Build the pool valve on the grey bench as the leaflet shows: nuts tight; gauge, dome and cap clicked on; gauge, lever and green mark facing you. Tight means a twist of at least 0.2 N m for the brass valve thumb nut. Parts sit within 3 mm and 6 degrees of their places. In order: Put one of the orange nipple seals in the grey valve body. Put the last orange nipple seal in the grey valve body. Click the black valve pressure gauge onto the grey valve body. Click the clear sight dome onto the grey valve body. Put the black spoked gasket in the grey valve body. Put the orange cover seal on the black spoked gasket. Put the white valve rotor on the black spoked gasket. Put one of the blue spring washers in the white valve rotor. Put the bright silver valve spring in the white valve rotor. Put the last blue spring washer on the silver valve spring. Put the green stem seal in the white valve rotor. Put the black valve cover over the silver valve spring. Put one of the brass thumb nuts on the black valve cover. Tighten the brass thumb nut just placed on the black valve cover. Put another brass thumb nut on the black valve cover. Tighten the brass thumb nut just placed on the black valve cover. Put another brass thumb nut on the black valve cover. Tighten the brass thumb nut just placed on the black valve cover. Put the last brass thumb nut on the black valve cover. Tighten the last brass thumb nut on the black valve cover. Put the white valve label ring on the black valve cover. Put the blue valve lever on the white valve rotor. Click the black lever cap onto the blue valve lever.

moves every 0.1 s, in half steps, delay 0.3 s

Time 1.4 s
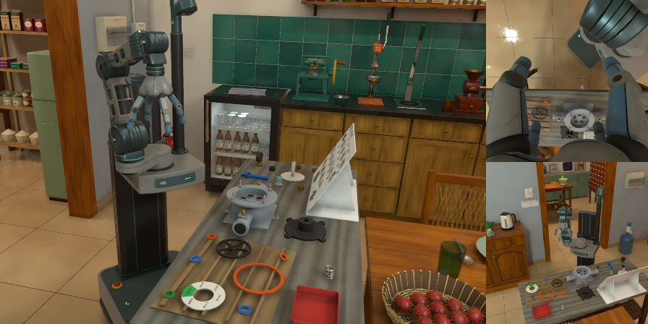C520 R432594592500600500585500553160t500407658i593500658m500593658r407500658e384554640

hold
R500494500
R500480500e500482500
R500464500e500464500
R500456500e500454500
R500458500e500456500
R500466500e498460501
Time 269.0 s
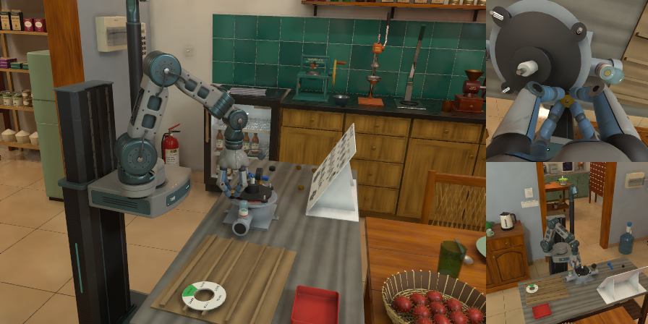C520 R497651583500600500421500438019t500481656i519500657m500519657r481500656e443544559

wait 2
R500496500
Rt500520489i466499476m500465476r534499477
hold
Ri466499476r534499477
Ri466499476r534499477
Ri466499476r534499477
R500496500500504500500t500511495i481499490m500481490r519499490
R500496500500502500500t500500499i501500500m500501500r501500500
Rt500498500i502500500m500502500r498500500
Rt500496500i504500500m500504500r496500500
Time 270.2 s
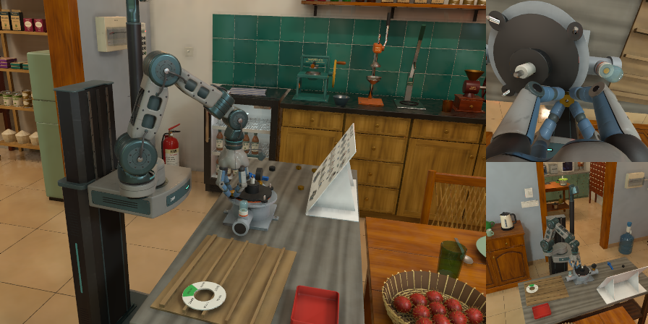C520 R497651583500600500420500440019t500481656i519500657m500519657r481500656e443544559

Rt500494500i506500499m500506499r494500499
Rt500492501i507500500m500507500r493500500
R498500500500500500500t500495501i505500500m500505500r495500500
Rt500498501
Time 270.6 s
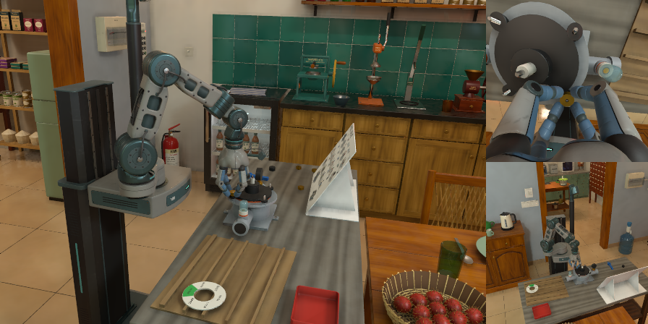C520 R497650583500600500420500440026t500477656i523500657m500523657r477500657e443544559

hold
hold
hold
R500502500
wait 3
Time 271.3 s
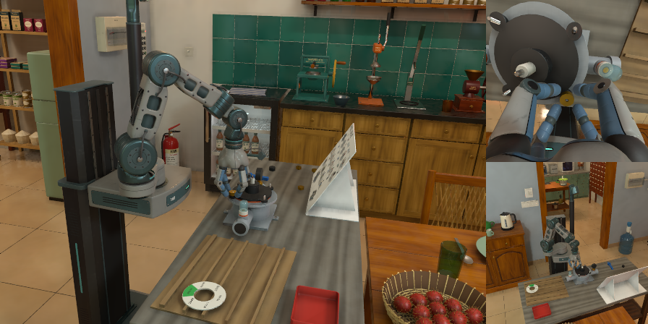C520 R497650583500600500420500440038t500472657i528500657m500528657r472500657e443544559

R500482500500498500500t500498500i502500500m500502500r498500500
R502462500500492500500
R506440504500480500500
R510426510500468500500
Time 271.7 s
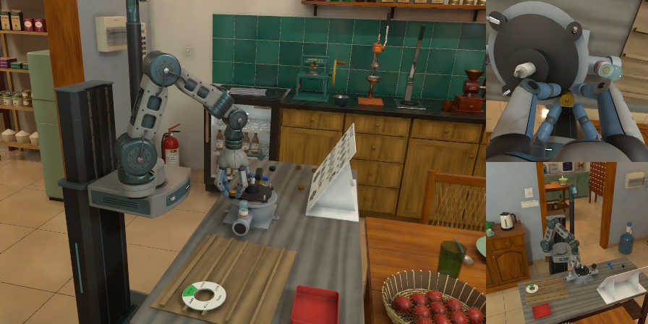C520 R497650583500600500420500440038t500472657i528500657m500528657r472500657e443544559

R518428520500460500500
R526440528500458502500
R540454538500454502500
R550466548500448502500
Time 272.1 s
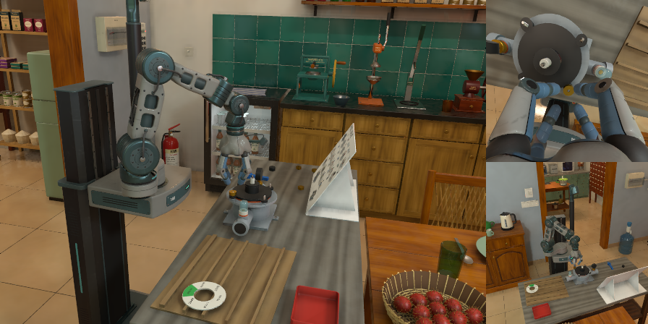C520 R499637584501600500431501427042t500470657i530500657m500530657r470500657e439542556

R559480561500438500500
R567494571500430500500
R573508577500420500500
R577520579500412500500
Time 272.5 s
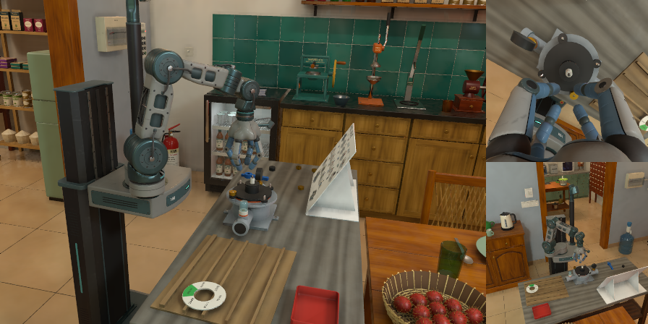C520 R507627593500600500462500408042t500470657i530500657m500530657r470500657e445542559

R577528579500408498500
R575532577500406498500
R573534577502406498500e577544561
R575534577502406498500
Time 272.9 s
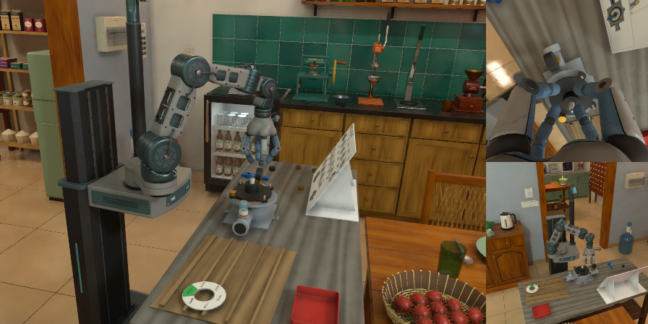C520 R523630609499600500522500402042t500470657i530500657m500530657r470500657e463546569

R575536575500406498500
R575536577500406498500
R575540579502408498500
R575542577502412498500
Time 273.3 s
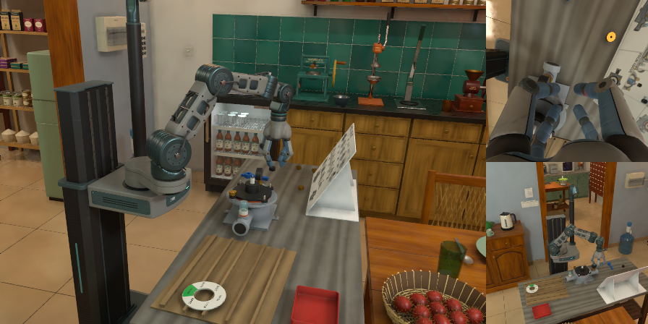C520 R539637625499600500579501439042t500470657i530500657m500530657r470500657e480555583

R573548575500420498500
R569554571500426498500
R561558563502436498500e555570562
R552560550502448498500
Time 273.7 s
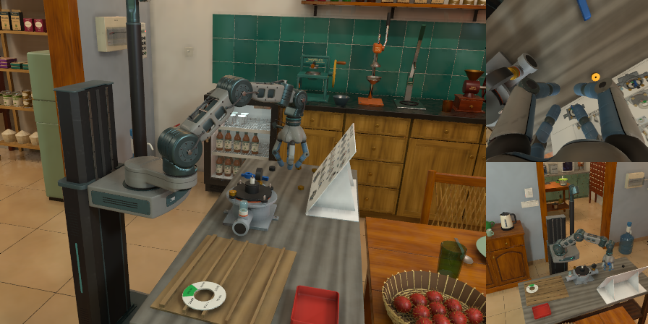C520 R553644640499600500600501493042t500470657i530500657m500530657r470500657e496566598

R536560534500462498500
R522556520500474496500
R512542508502486496500
R504526500
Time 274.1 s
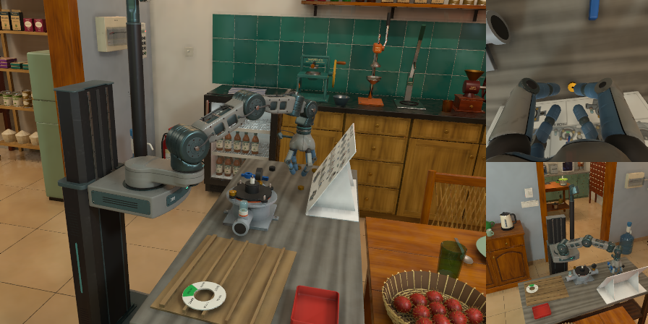C520 R567657654498600499590502544042t500470657i530500657m500530657r470500657e509580612

R500514500
hold
hold
hold
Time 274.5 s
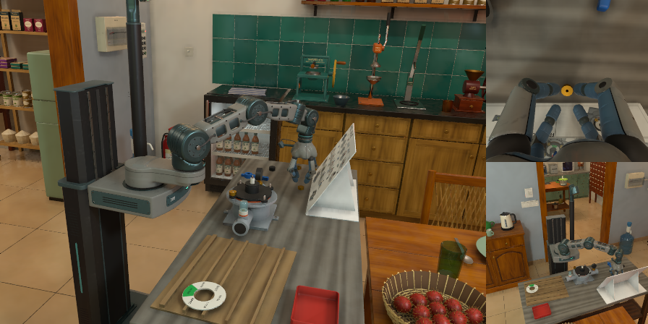C520 R569665656500600500586500552042t500470657i530500657m500530657r470500657e511586615

hold
R502510500
R502524498
R502534498
R500536498500500502500
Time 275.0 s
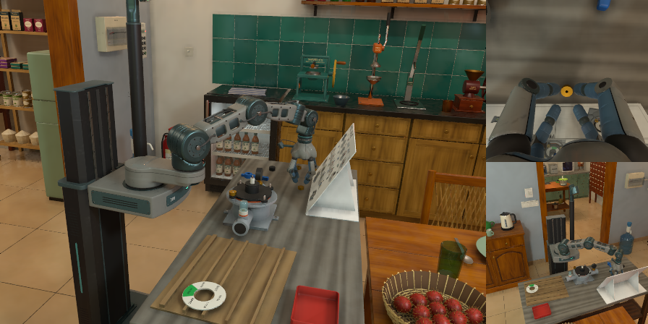C520 R569666656500600500586500551042t500470657i530500657m500530657r470500657e511586615

R500530500
R502520500
R500508500
hold
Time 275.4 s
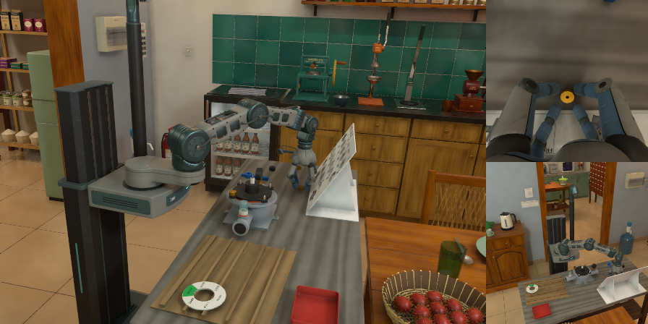C520 R569673656499600500586501551042t500470657i530500657m500530657r470500657e512589616

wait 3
Rt500511500i489500500m500489500r511500500
hold
Rt500512500i489500500m500488500r511500500
Rt500501499i498500499m500498499r502500499
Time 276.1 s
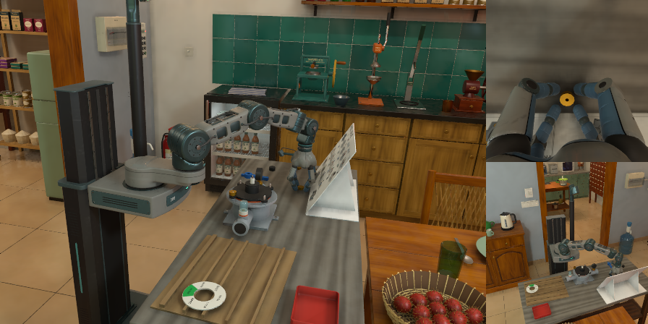C520 R570675656499600500586501551042t500470657i530500657m500530657r470500657e513590616

Rt500506497i491500496m500490495r509500496
Rt500511493i483500490m500482489r517500490
Rt500514493i479500489m500478488r521500489
Rm500480489
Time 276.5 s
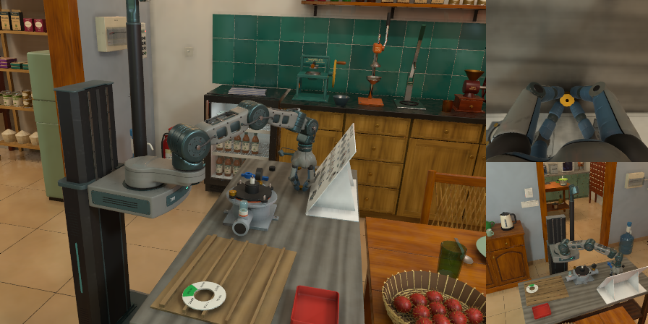C520 R570675656499600500586501551023t500479658i521500658m500522658r479500658e513590616

R500492500i481500490r519500490
R500478500
R500464500
R500456500e496486496
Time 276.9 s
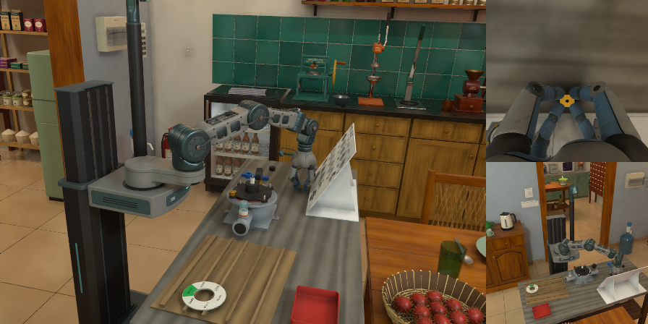C520 R570675656499600500586501551020t500481656i520500656m500520656r481500656e513590616

R500462500
hold
hold
hold
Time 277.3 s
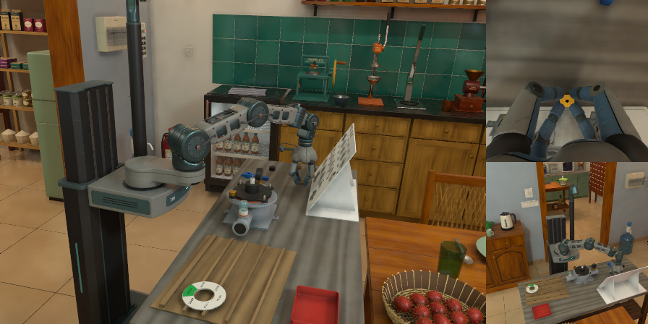C520 R570669656499600500586500551020t500481656i520500656m500520656r481500656e512588615

hold
R492492490500498500500
R482484476500492500500
R468472456500466500500
